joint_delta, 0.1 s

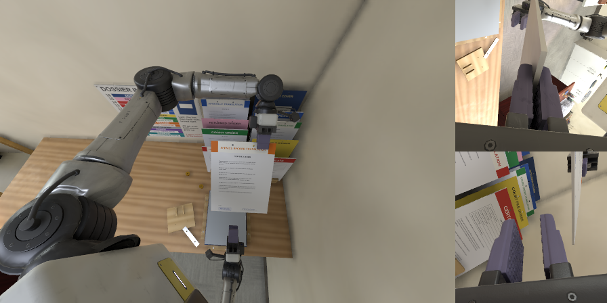R joints -29 -3 -25 83 -26 60 -80, 230 30 222, 68 56 47, -36 -30 88, 20. L joints 82 39 -85 92 129 -89 2, 476 128 514, -54 -45 -71, -55 -45 71, 4. Torso joints 599. Base. Head 42 62. Camera 208 43 950, 35 31 -88, 67 -74 0

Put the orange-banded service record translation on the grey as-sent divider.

R527482492519509536504500 L500500500498502498500496 B500500500
